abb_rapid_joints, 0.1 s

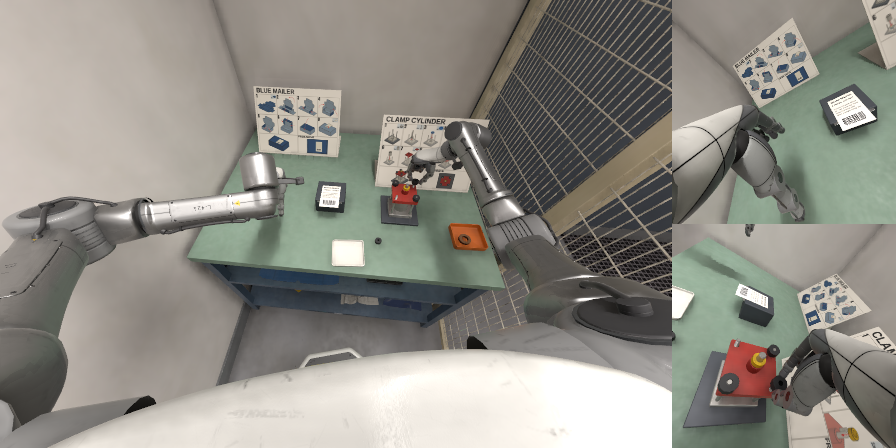R joints 34 38 -7 72 66 -78 -46, 708 -415 153, 0 0 -100, 64 76 0, 10, tips 16 33 134, 18 68 135, 7 49 67, -12 47 60. L joints 59 42 -77 112 29 -79 88, 643 81 208, 0 0 -100, -100 0 0, 104, tips 9 10 133, 25 -112 135, 6 -113 135, -11 -113 131. Torso joints 867. Base. Camera 129 -13 755, 57 -9 -82, -16 -99 0
T_ROB_R: MoveAbsJ [34.1,38.4,-6.6,71.6,66.0,-77.9,-45.7], vmax, fine, tool0;
T_ROB_R: g_MoveTo 9.8;
T_ROB_R: Set_thumb [15.6,32.6,133.8];
T_ROB_R: Set_index [17.5,68.5,135.3];
T_ROB_R: Set_middle [7.1,48.7,67.4];
T_ROB_R: Set_ring [-11.6,47.0,60.0];
T_ROB_L: MoveAbsJ [59.0,41.6,-76.5,111.6,28.6,-79.1,87.9], vmax, fine, tool0;
T_ROB_L: g_MoveTo 103.7;
T_ROB_L: Set_thumb [8.8,9.9,133.1];
T_ROB_L: Set_index [24.9,-112.5,134.8];
T_ROB_L: Set_middle [6.5,-112.5,135.3];
T_ROB_L: Set_ring [-11.4,-113.2,131.3];
Set_torso [866.7];
Set_base [0.0,0.0,0.0];

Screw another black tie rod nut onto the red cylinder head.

T_ROB_R: MoveAbsJ [33.8,38.1,-6.7,71.1,65.7,-77.1,-46.0], vmax, fine, tool0;
T_ROB_R: g_MoveTo 0.0;
T_ROB_R: Set_thumb [15.5,47.8,129.4];
T_ROB_R: Set_index [19.3,52.4,130.1];
T_ROB_R: Set_middle [7.1,48.8,67.4];
T_ROB_R: Set_ring [-11.1,46.5,60.4];
